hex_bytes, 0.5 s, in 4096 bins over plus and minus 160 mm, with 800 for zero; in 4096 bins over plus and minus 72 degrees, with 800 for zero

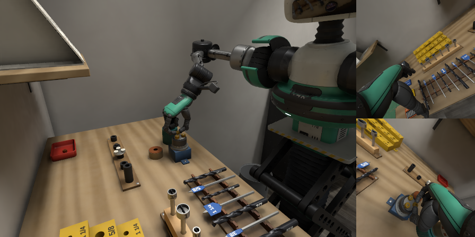R -11 308 630, 0 100 0, -89 0 -46, 2, tips 17 34 106, 18 58 108, 7 44 66, -10 42 59, -22 41 53. L 268 145 178, 0 100 0, 89 0 45, 96, tips 15 12 123, 21 -106 124, 4 -106 125, -13 -107 122, -28 -104 102. Base. Camera 1247, -1 37 93, 100 2 0

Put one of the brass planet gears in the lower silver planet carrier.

80180080F8018007F9FFF8017ED8087F780E806800800800800800800800800800800800800800800800000800800800800800800800800800800800800800800800800800800
